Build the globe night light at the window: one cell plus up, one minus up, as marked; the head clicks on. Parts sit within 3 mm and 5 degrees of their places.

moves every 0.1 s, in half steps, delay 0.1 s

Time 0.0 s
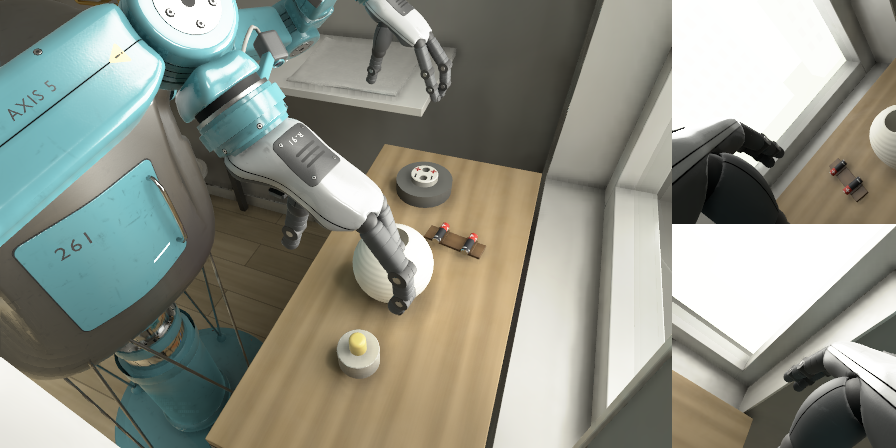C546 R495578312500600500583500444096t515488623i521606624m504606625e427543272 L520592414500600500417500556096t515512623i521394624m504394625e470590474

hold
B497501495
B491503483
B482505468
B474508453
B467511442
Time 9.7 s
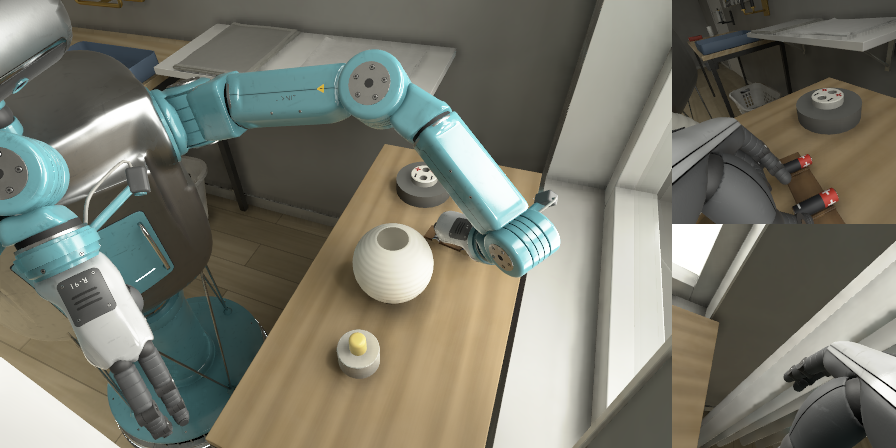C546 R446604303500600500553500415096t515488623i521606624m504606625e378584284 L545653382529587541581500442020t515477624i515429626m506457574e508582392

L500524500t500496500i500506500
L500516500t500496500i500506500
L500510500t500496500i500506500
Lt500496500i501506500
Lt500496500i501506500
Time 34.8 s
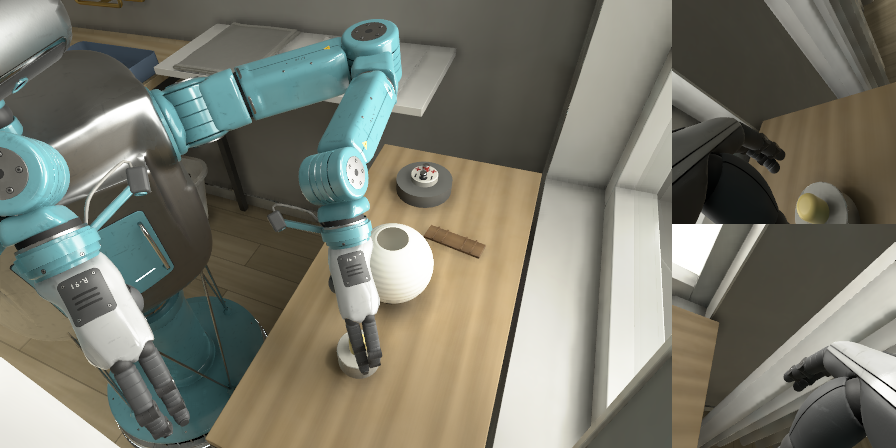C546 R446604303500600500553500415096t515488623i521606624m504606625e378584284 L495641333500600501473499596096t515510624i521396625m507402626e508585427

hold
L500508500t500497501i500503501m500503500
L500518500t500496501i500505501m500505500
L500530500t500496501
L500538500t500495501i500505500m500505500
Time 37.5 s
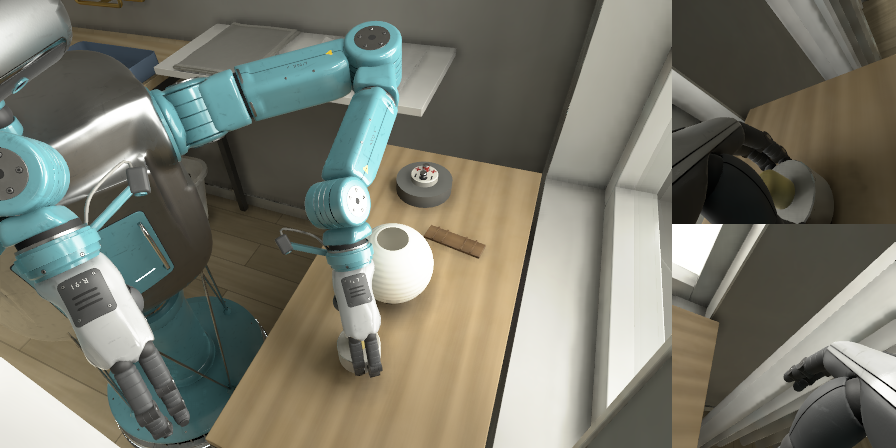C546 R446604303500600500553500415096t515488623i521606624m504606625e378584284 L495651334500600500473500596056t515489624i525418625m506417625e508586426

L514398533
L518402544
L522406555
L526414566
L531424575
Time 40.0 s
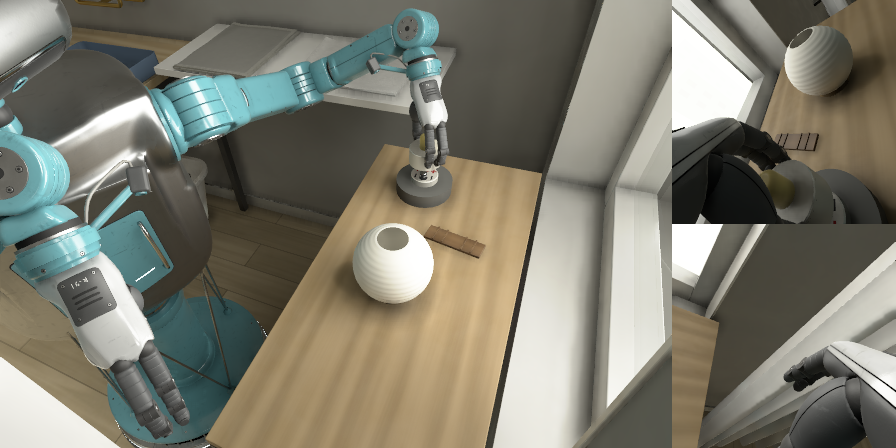C546 R446604303500600500553500415096t515488623i521606624m504606625e378584284 L533638429500600501473499596056t515489624i525418625m506417625e469621471

L500502500
hold
hold
L500506500
L500514500
L500524500
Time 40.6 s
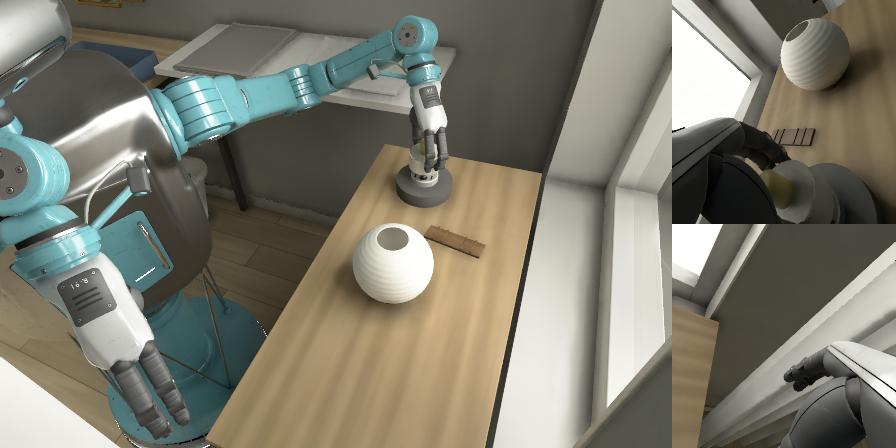C546 R446604303500600500553500415096t515488623i521606624m504606625e378584284 L533640430500600501473499596056t515489624i525418625m506417625e469621471

L500528500498500501500
L500530500
L500528500
L500528500
L501530502
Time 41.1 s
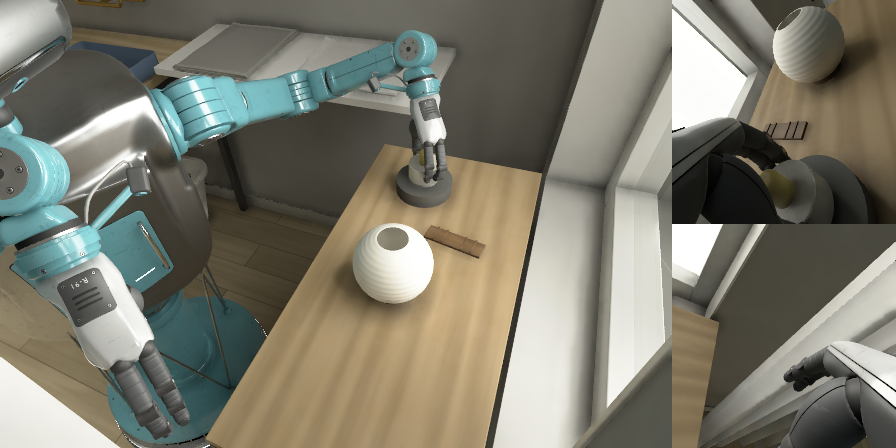C546 R446604303500600500553500415096t515488623i521606624m504606625e378584284 L533647430500600500473500596056t515489624i525418625m506417625e467624471

L501532502t505453485
L503532503
L503522503
L503512503
L503504503
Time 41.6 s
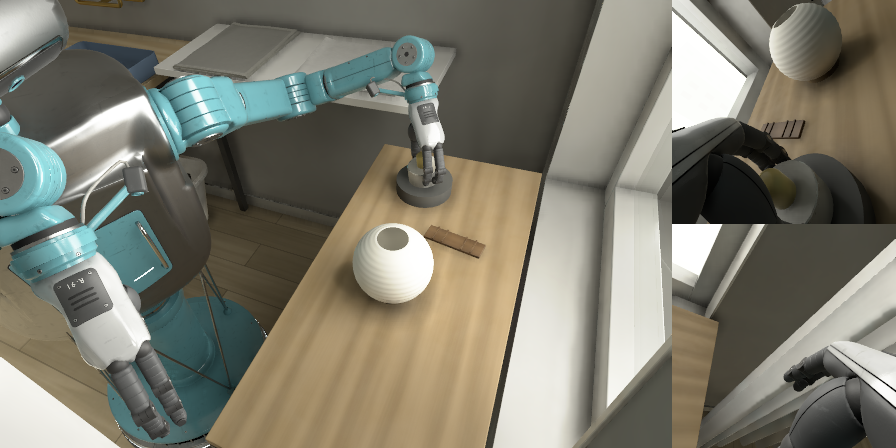C546 R445604302501600500553500415096t515488623i521606624m504606625e378584284 L533648429501600499473501596056t515490624i525420625m506419624e466625470

L503498503501500502500
hold
hold
hold
hold
L504494502501500507500t503452485i497524495
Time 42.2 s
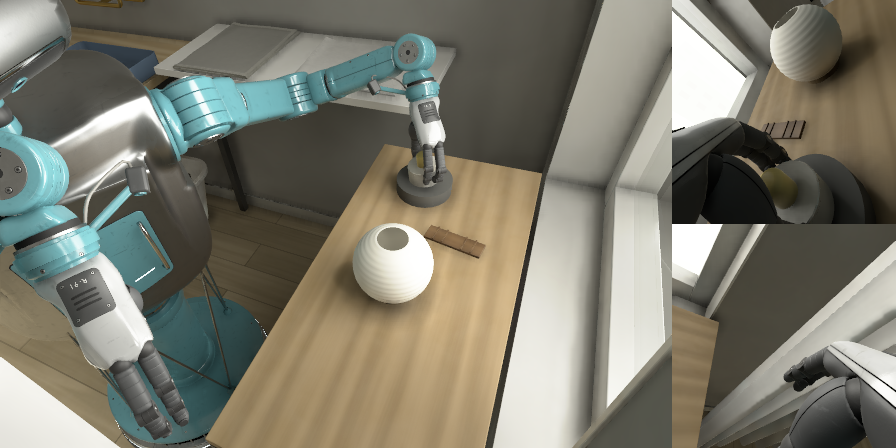C546 R446604303500600500553500415096t515488623i521606624m504606625e378584284 L533648429500600500474500596056t516490624i525419625m506418624e466625470

L507488502499500514500
L507488502498498517500
L506492501498498517500
L503508500
L500520500501500504500
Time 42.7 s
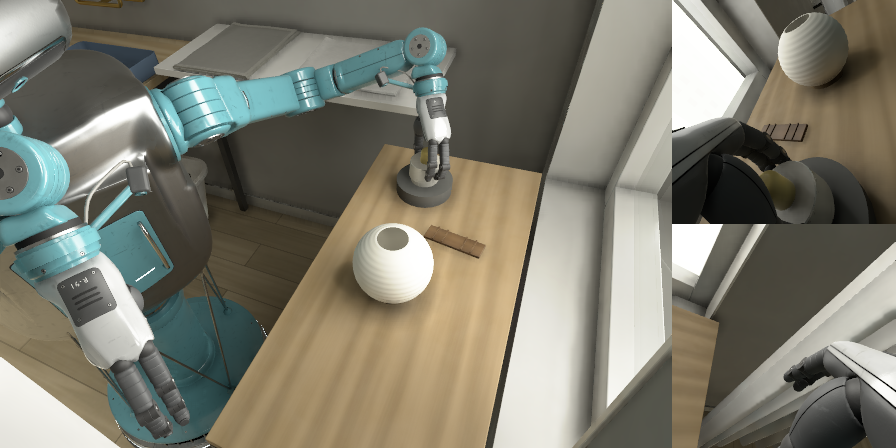C546 R446604303500600500553500415096t515488623i521606624m504606625e378584284 L534646430490599498473499596056t515490624i524419625m506418625e471622469

L500528500
L501536502
L500538503
L500546503
L500538503
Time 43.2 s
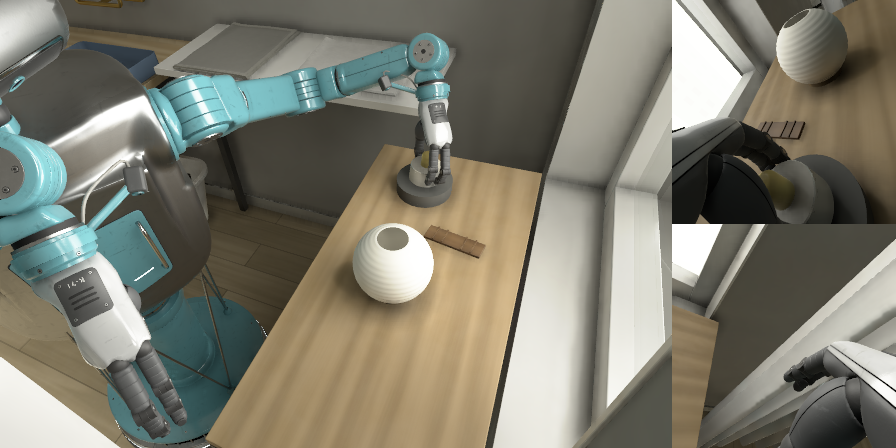C546 R445604302501600500553500415096t515488623i521606624m504606625e378584284 L534649429488599498473499596056t516491624i525420625m506419624e471623469

L501534504
L501522504
L501508504
L501500504
L501496504e499490506
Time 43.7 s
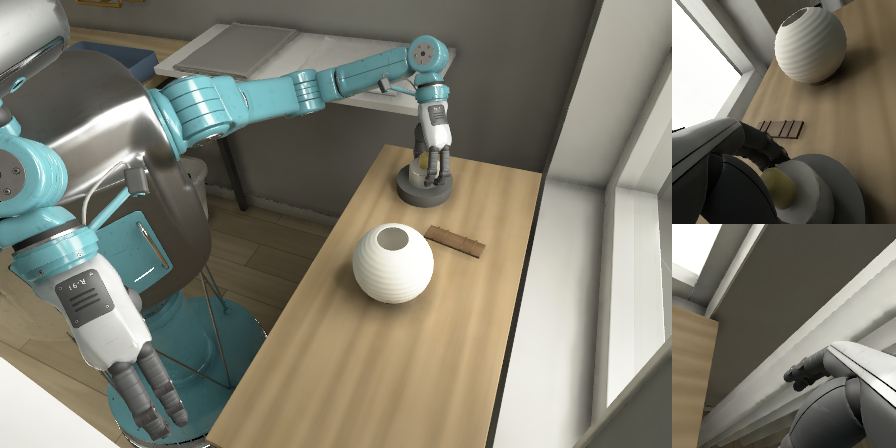C546 R445604302500600500553500415096t515488623i521606624m504606625e378584284 L534649429488599498473499596056t516491624i525421625m506420624e471623469

L500496503
hold
hold
hold
hold
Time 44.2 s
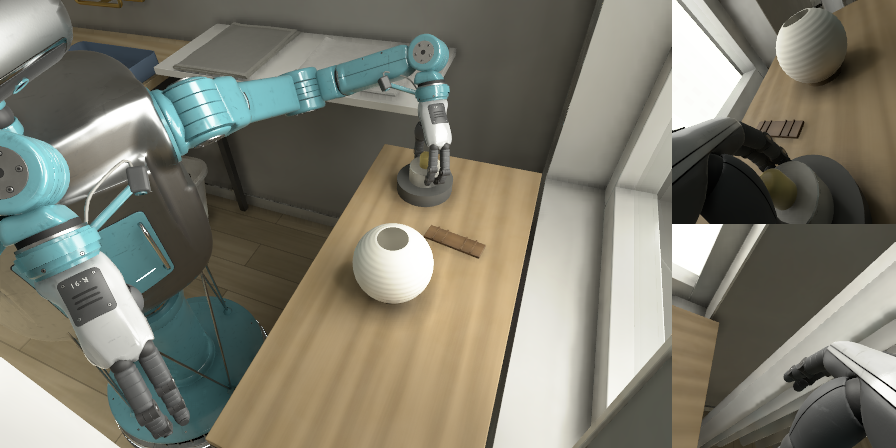C546 R446604303500600500553500415096t515488623i521606624m504606625e378584284 L534649430488599498473499596057t515491624i524420625m506419624e471622470

Lt504456490i498514498m500520497
Lt503472498i498501499m500509498
Lt502505502i500477496m500487498
Lt504534492i501458487m499464490
Lt500544483i497459485m498460488
Lt500536484m498465486
Lt495518487i497488492
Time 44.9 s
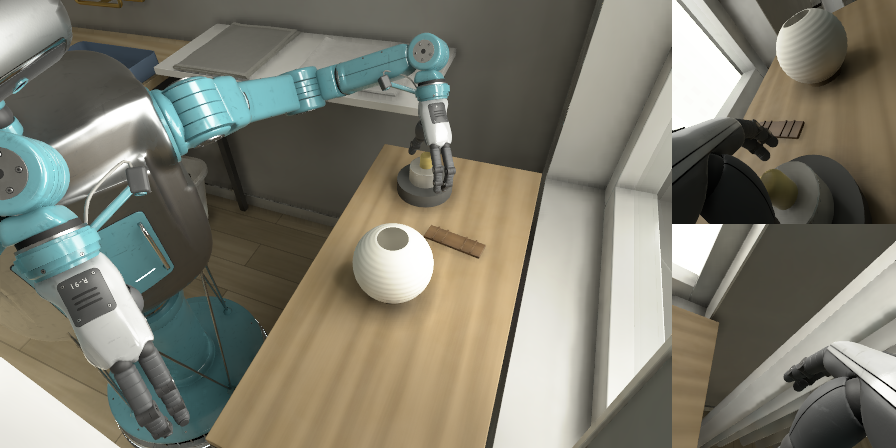C546 R446604303500600500553500415096t515488623i521606624m504606625e378584284 L534649430488599499473498596096t517525616i523378613m505382616e471621469

Lt499506494
Lt499503496
L500496500m500499499
L500488500
L500476500
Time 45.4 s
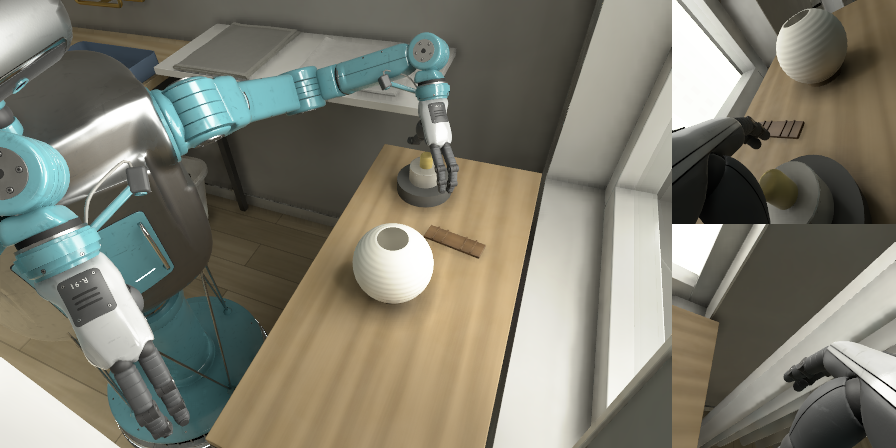C546 R446604303500600500553500415096t515488623i521606624m504606625e378584284 L534648430488599499473498596096t515536607i521370607m504370608e471621470

L500462500
L499450496
L496442485499500498500
L487442469500500497500
L480446447502500496500
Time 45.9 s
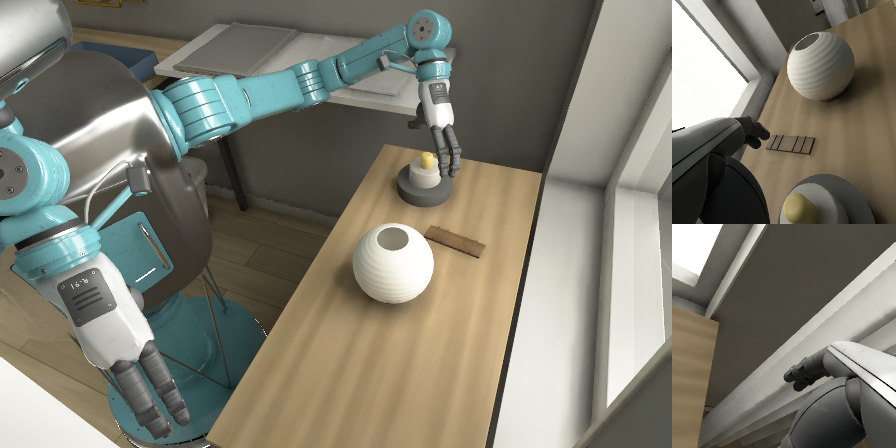C546 R446604303500600500553500415096t515488623i521606624m504606625e378584284 L533635427489599499473498596096t515536606i521370607m504369608e474618469

L473454426502500496500
L467462413499500496500
L464470406499502496500
L464476403e522484489
L463482401500500497500e525474490
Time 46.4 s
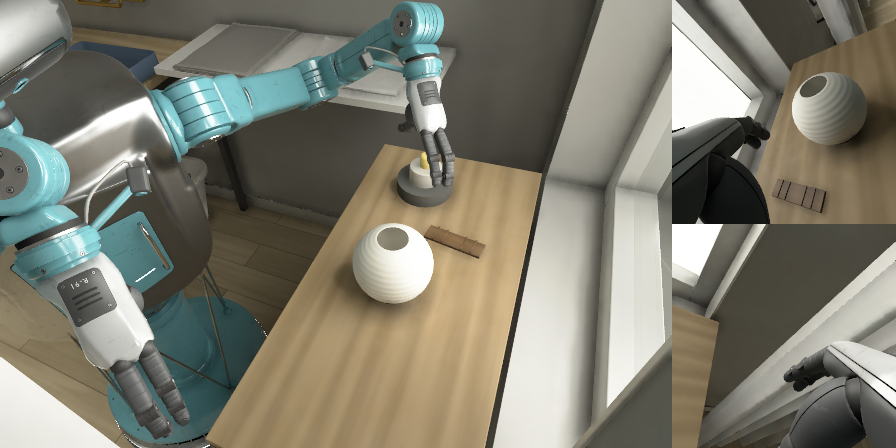C546 R446604303500600500553500415096t515488623i521606624m504606625e378584284 L526625407493600500474498596096t515536606i521370607m504369608e478616467

L463486401499500496500
L463490401499500496500
L463496401
L462504404499500496500
L466512411498500494500
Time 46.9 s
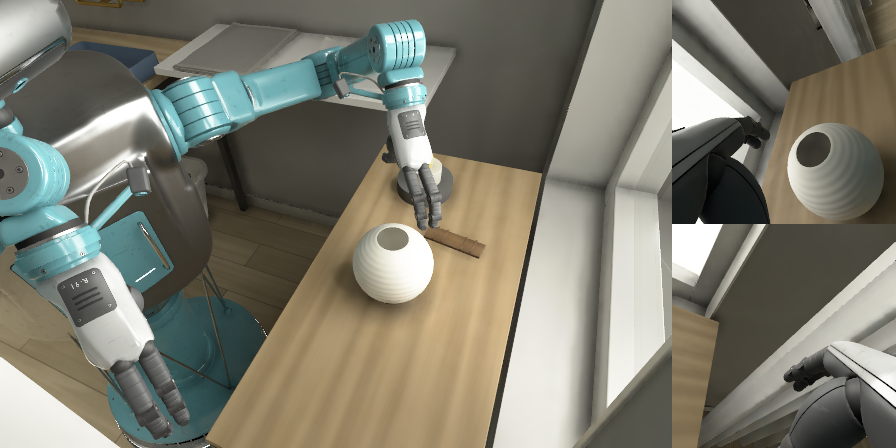C546 R446604303500600500553500415096t515488623i521606624m504606625e378584284 L516623380496600501473498596096t515536606i521370607m504369608e487609462

L473516429499500496500
L482518453500500497500
L490514475
L498508491499500498500
hold
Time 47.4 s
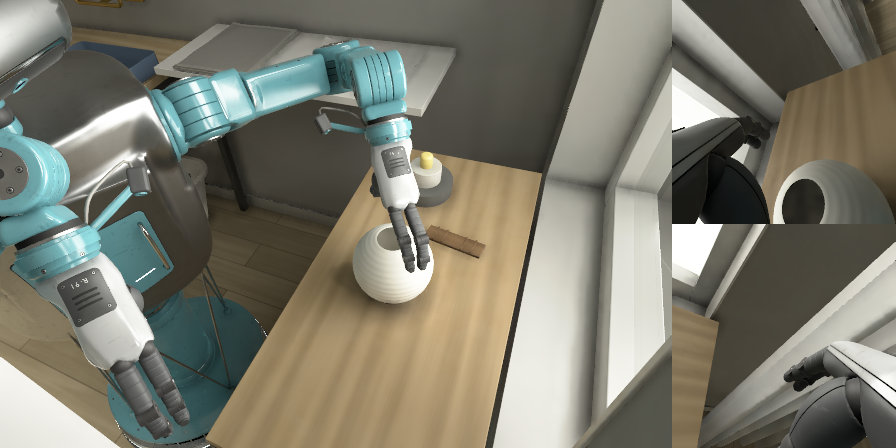C546 R446604303500600500553500415096t515488623i521606624m504606625e378584284 L511627367499600501473499596096t515536606i521370607m504369608e494603456

L500500500
hold
L500500500t500497502i500504503m500503502
L501506502t500495505i500506505m500505505
L501514502i500506505
L498526501499500498500i500505504m500505504
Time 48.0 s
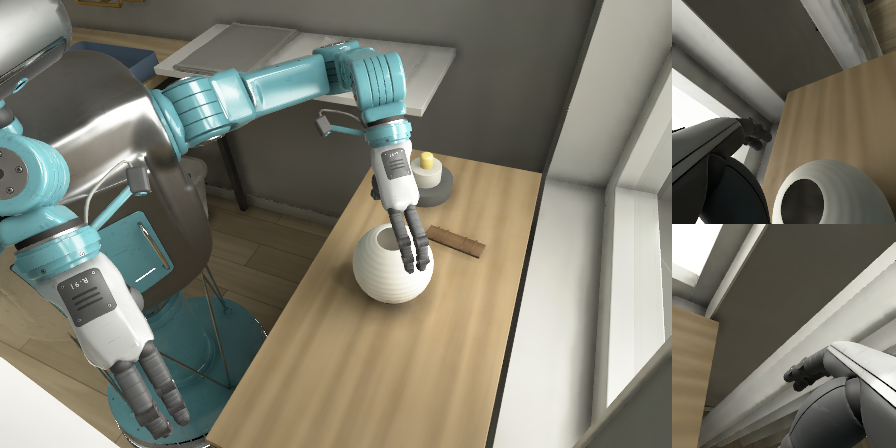C546 R446604303500600500553500415096t515488623i521606624m504606625e378584284 L511628367499600500473499596096t515533609i521375611m504373611e493603456

L498534501t500498502i500506504m500506504
L500538503t500497502i500505504m500506504
L501538502t500497502i500505504m500505504
L500534500t500497502i500504503m500505503
L500528500t500497502i500506504m500505504e495498504
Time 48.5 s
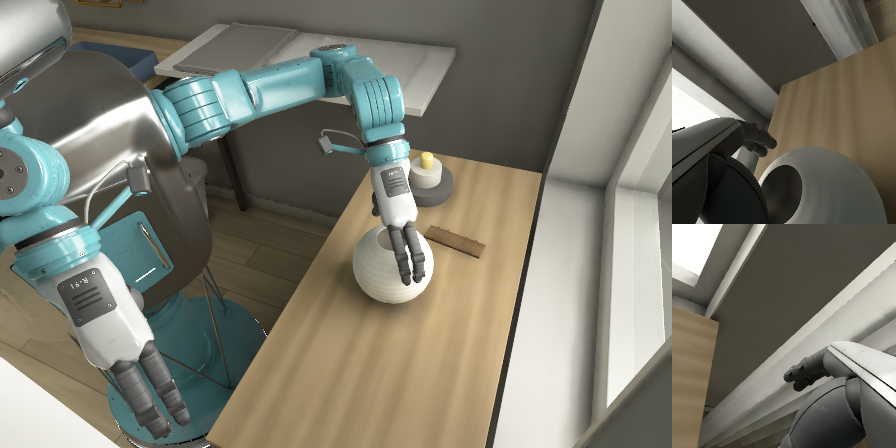C546 R446604303500600500553500415096t515488623i521606624m504606625e378584284 L511637367500600500473500596096t515528613i521382617m504381617e491606459

L500520500t500497502i500506504m500505504e497494505
L500512500t500496502i500506503m500504503
Lt500496502i500506503m500506503
Lt500496503i501506503m500506503
Lt500496503m500505503
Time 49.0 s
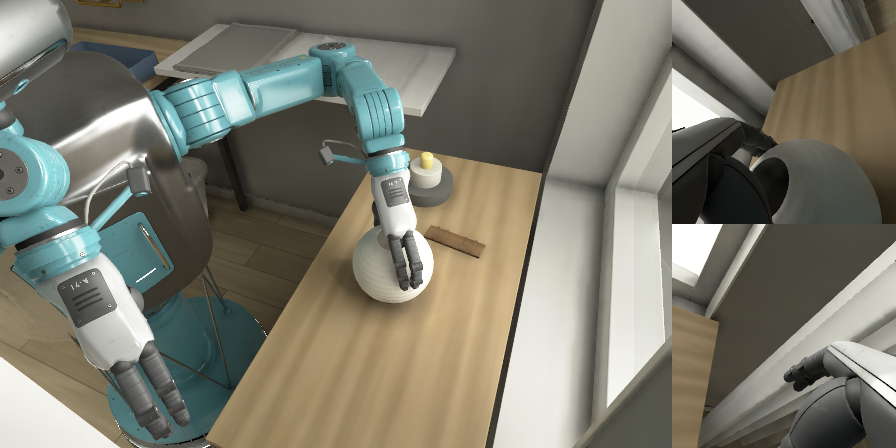C546 R446604303500600500553500415096t515488623i521606624m504606625e378584284 L511640367500600500473500596096t515522617i521390622m504389622e490605460

L500502500i500499500m500505502
Lt500499500i500501500m500501500
Lt500493502i500506502m500502500
Lt500487504i500512504m500505501
Lt500482505i499514504m500508501
Li499515504
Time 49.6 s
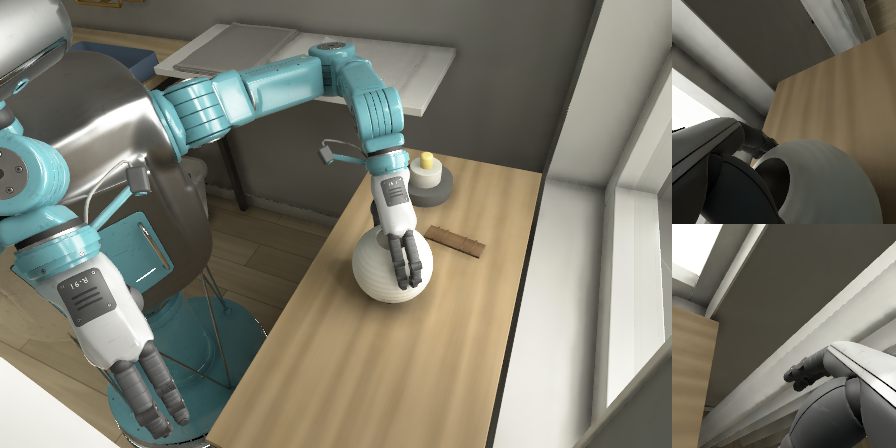C546 R446604303500600500553500415096t515488623i521606624m504606625e378584284 L511640367500600500473500596096t515519619i522392623m504390624e490605460

Lt500482504i499517505m500511502
hold
Lt499483504i499518505
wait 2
L501490504500498500500
L502472509500496500500
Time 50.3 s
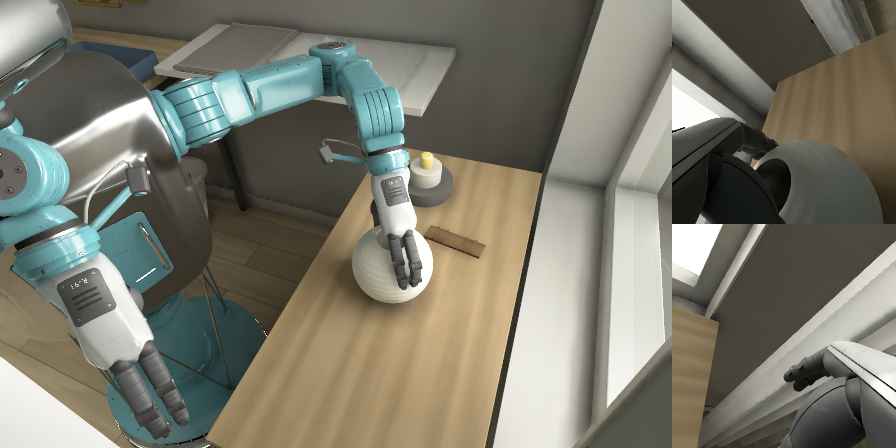C546 R446604303500600500553500415096t515488623i521606624m504606625e378584284 L511640367500600500473500596096t515519620i521392623m504392624e491605459

L507444518499492498500
L510424528500488500500
L517418543500486500500
L524422558500484500500
L530432574500482500500t498484504m501510502
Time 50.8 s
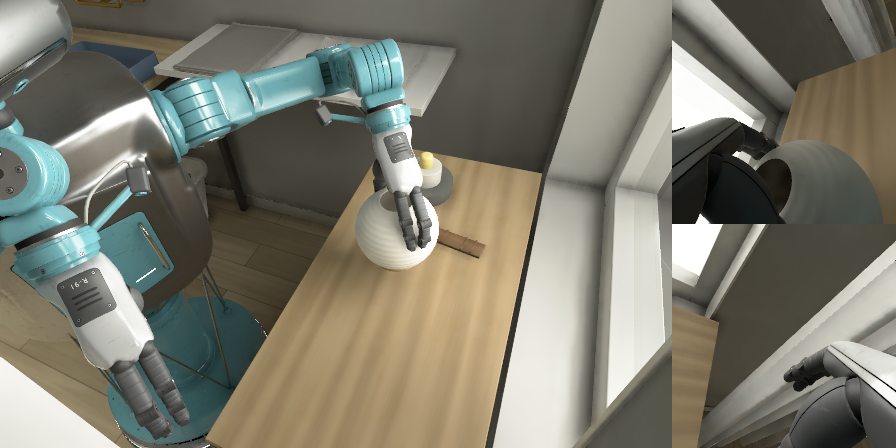C546 R446604303500600500553500415096t515488623i521606624m504606625e378584284 L515621376501600500462500593096t515518620i521392623m504391624e489607460

L530444584500482500500
L534458591501482502500e478514518
L538468596501482502500e475510520
L540480599503482500500e476514518
L539488600502482499500e476518515
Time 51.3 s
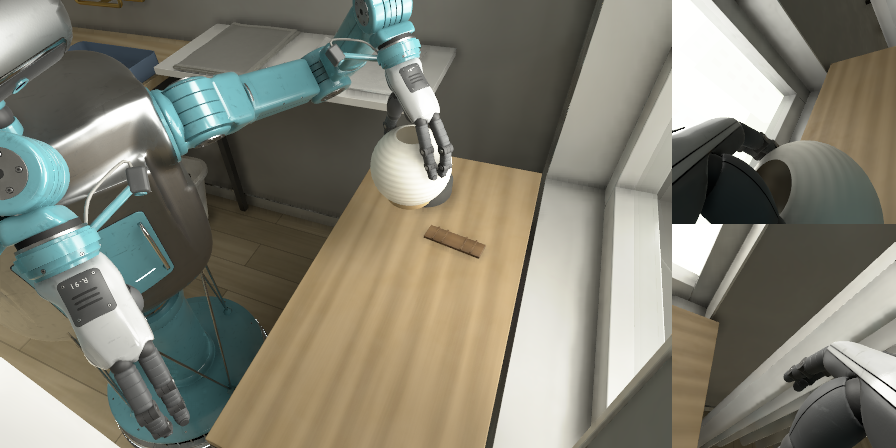C546 R446604303500600500553500415096t515488623i521606624m504606625e378584284 L523611400500600500448500585096t515519620i521393624m504392625e483611465

L539496600502482499500e474518516
L540506599502480499500e466506525
L537518592503478500500e462500529
L530526581503478500500
L523526559502482499500
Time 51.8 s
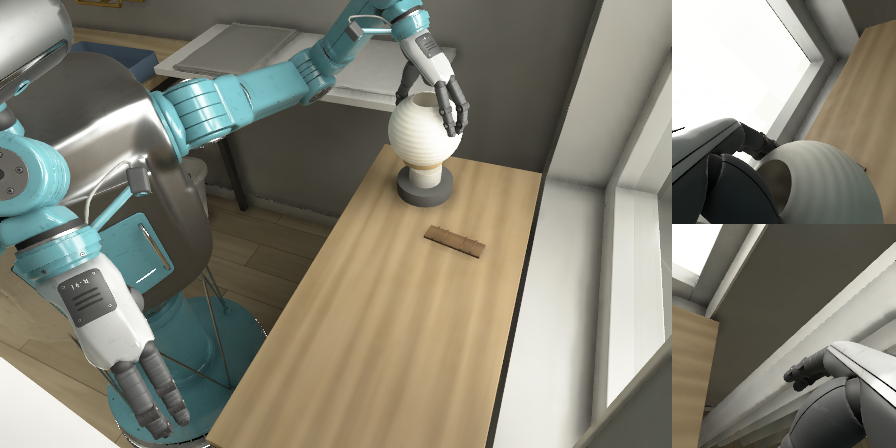C546 R446604303500600500553500415096t515488623i521606624m504606625e378584284 L532612423500600500435500576096t515519620i521393624m504392625e477613469

L514522535500486500500
L507512515
hold
L500500500502500499500
hold
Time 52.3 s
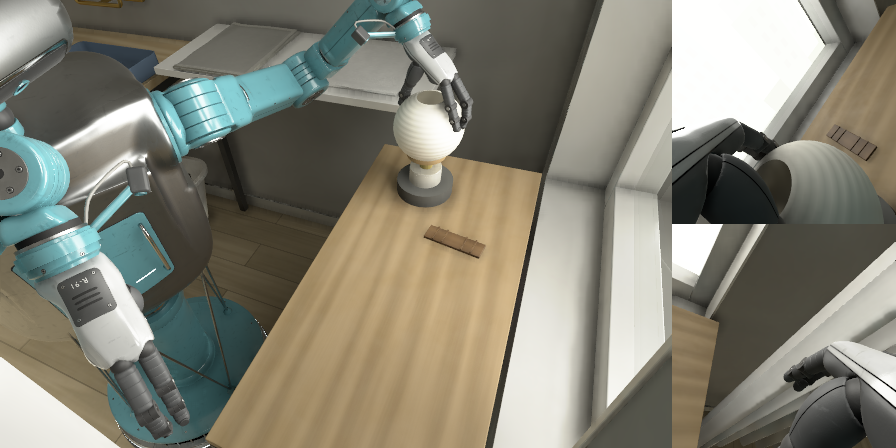C546 R446604303500600500553500415096t515488623i521606624m504606625e378584284 L535616430500600501429500570096t515519620i521393624m504392625e472616471

hold
L500506497
L500512497
L500520497
L500526497
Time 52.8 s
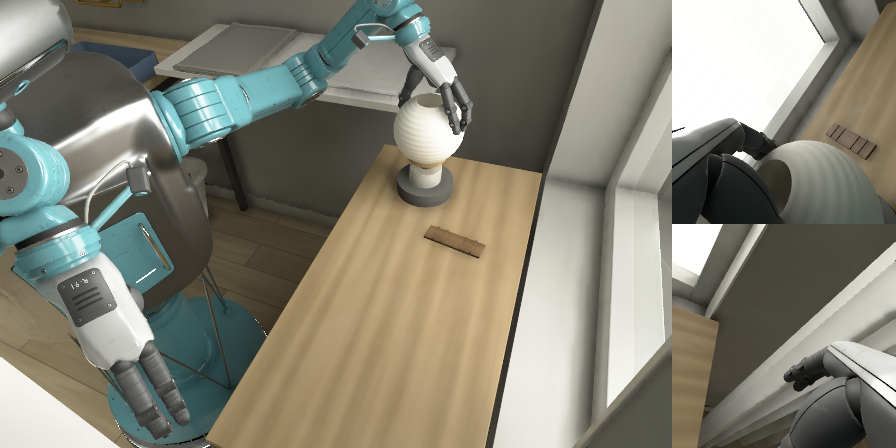C546 R446604303500600500553500415096t515488623i521606624m504606625e378584284 L535618429500600501429500570096t515519620i521393624m504392625e472616471

L500526497
L499524498
L500522500t499485503i499518505m501509501
L500524500
L500526500
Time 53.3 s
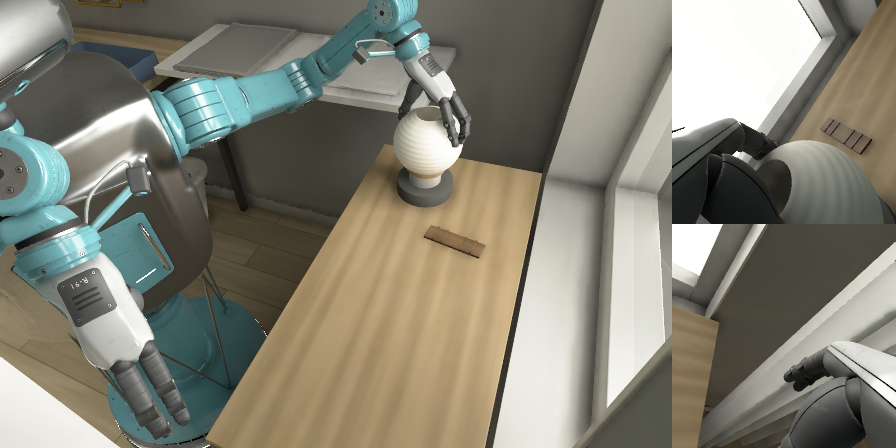C546 R446604303500600500553500415096t515488623i521606624m504606625e378584284 L535625429500600501429499570096t515519620i521392624m504392625e469619472

L500530500
L500528500
L500522500
L500516500
L498510501
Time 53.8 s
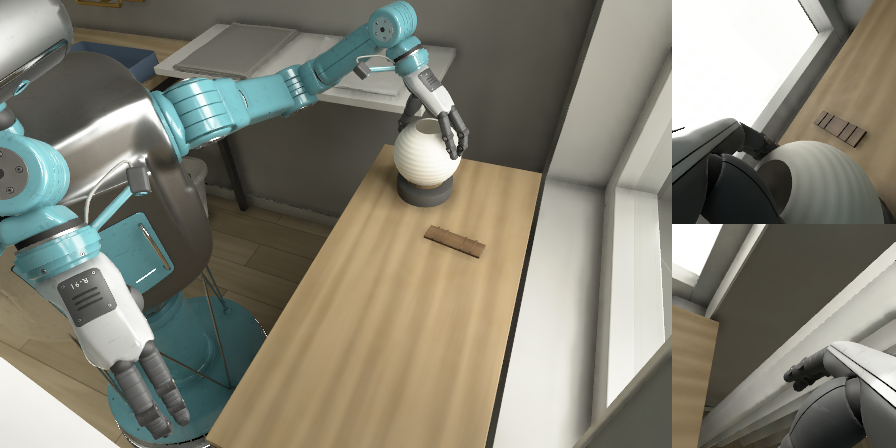C546 R446604303500600500553500415096t515488623i521606624m504606625e378584284 L535632429500600501429499570096t515519620i522393624m504392625e466623472

L500504500
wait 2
L500504500t499492502i499509503m500504501
Lt500499500i500499500m500500501
Lt500501499m500499499
L500504500t500501499i500499499m500499499
Lt500502499i500498499m500498498
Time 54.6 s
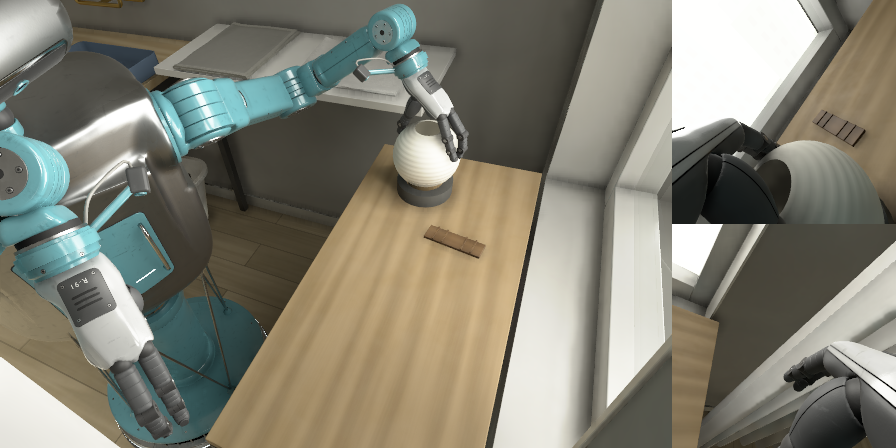C546 R446604303500600500553500415096t515488623i521606624m504606625e378584284 L535632429500600501429500570096t515522619i522391623m504391625e465623472

Lt500502499i500497498m500497498
Lt500505496i500489492m500491494
Lt501511491i500482485m500486490
L500496500t499512488i500481483m500487489
L500488500t500508492i500487489m500487490
L500476500i500495496
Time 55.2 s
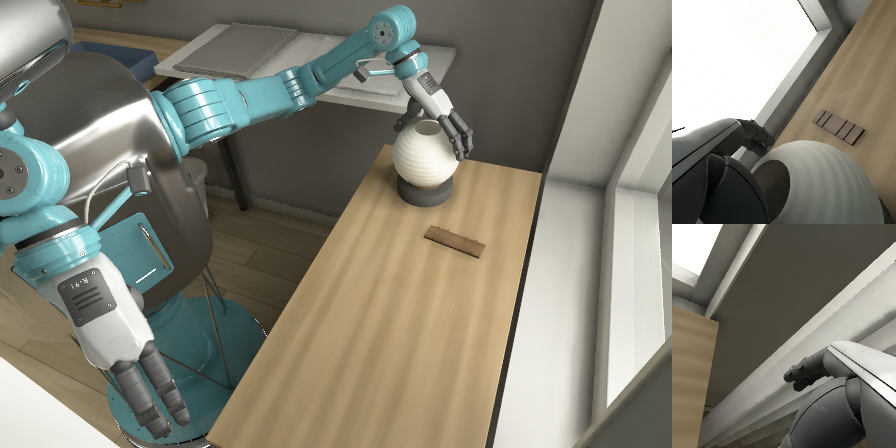C546 R446604303500600500553500415096t515488623i521606624m504606625e378584284 L534632429500600501429500570096t515531611i521375611m504378614e465623472

L500462500t501501499
L499450498
L496442495
L488440482
L475444463e522470498
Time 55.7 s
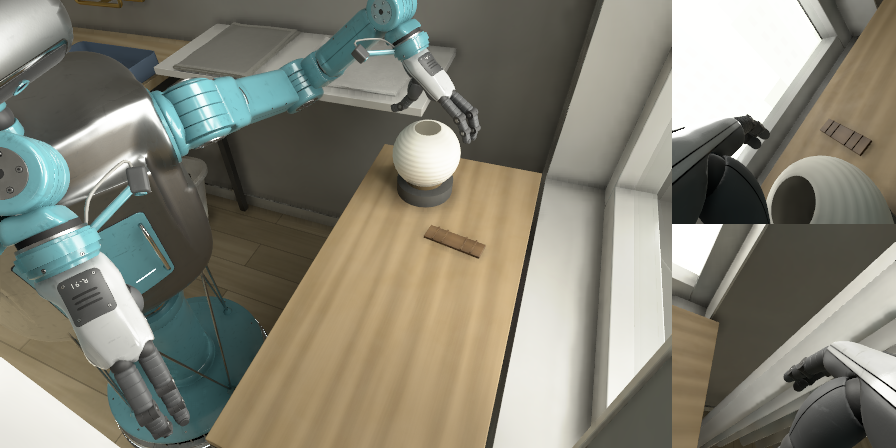C546 R446604303500600500553500415096t515488623i521606624m504606625e378584284 L534620428500600501429500570096t515536606i522370606m504370609e471617471

L461454444e519474498
L449468428e521486491
L445482421e519488492
L445492421500500500500e519488492
L453500433
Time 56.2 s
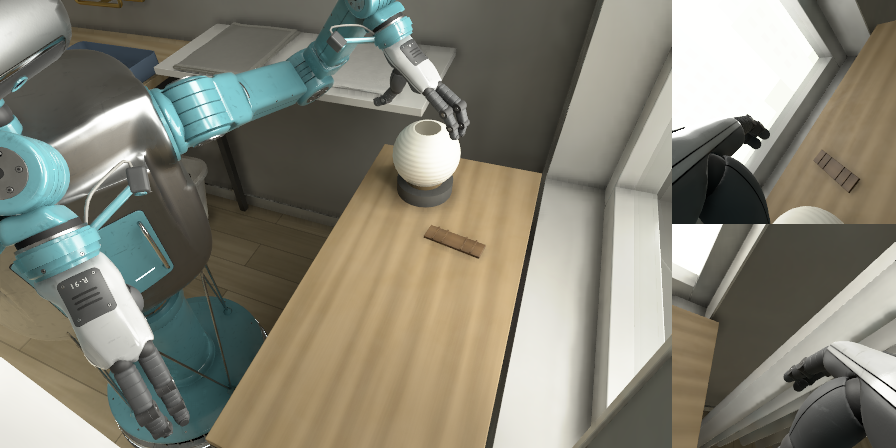C546 R446604303500600500553500415096t515488623i521606624m504606625e378584284 L524611413501600501429500570096t515536606i522370606m504369608e476613470

L468500451
L481500474
L493500488
hold
hold
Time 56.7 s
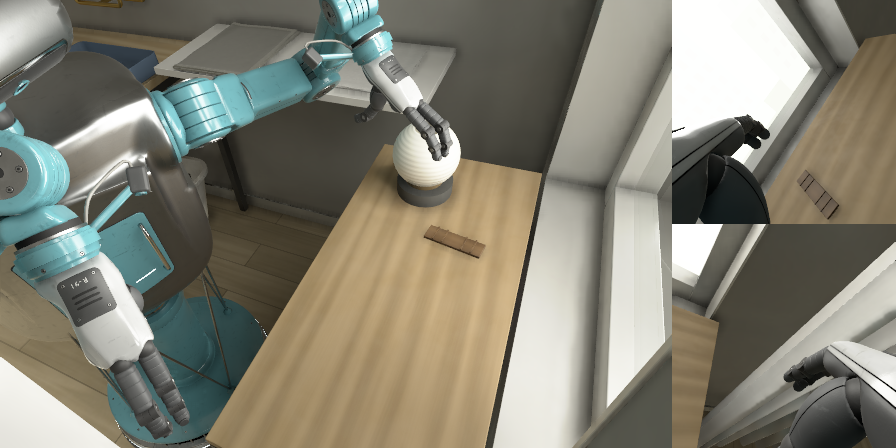C546 R446604303500600500553500415096t515488623i521606624m504606625e378584284 L516611402501600501429499570096t515536606i522370606m504369608e479611468

hold
hold
hold
hold
hold
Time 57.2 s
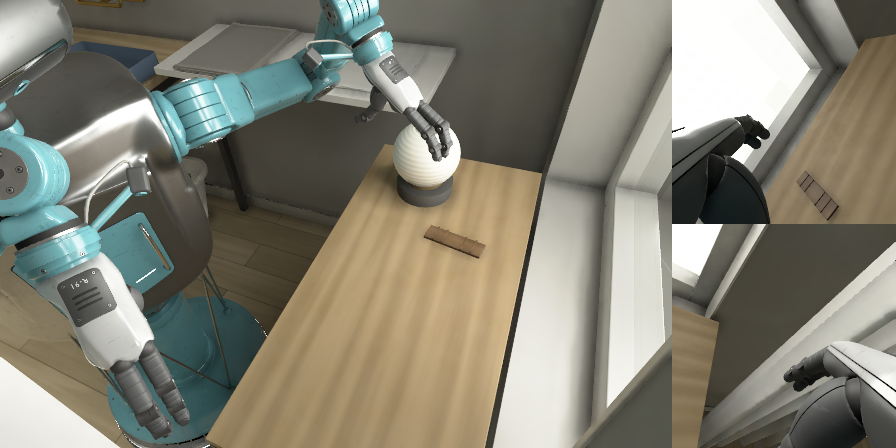C546 R446604303500600500553500415096t515488623i521606624m504606625e378584284 L516611402500600501429500570096t515536606i522370606m504369608e479611468

hold
hold
hold
hold
hold
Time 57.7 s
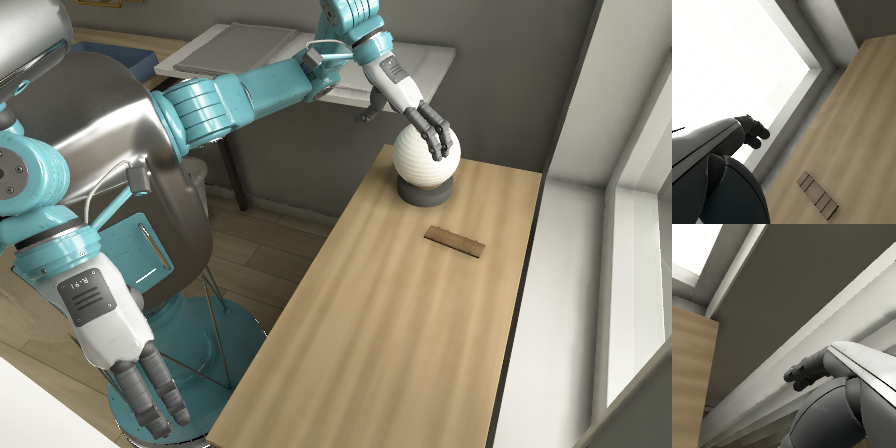C546 R446604303500600500553500415096t515488623i521606624m504606625e378584284 L516611402500600501429500570096t515536606i522370606m504369608e479611468

done
